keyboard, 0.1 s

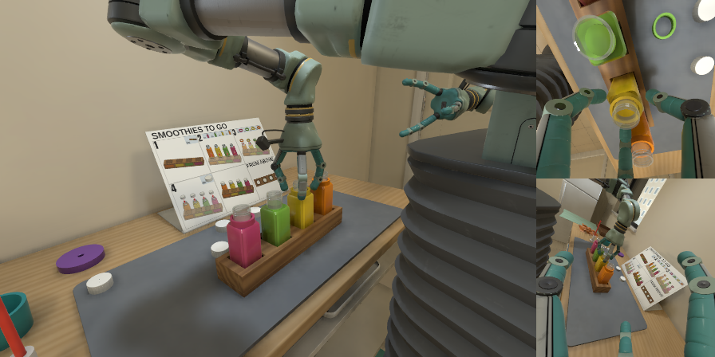R 399 57 705, -95 8 -30, -30 -1 95, 142, tips 0 -82 147, 71 41 147, -71 41 147. L 62 206 544, 0 100 0, -86 0 52, 61, tips 0 39 147, 33 -19 146, -33 -19 147. Base. Camera 346, -2 31 95, 100 5 0

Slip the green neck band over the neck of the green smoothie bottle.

L> r12 s1
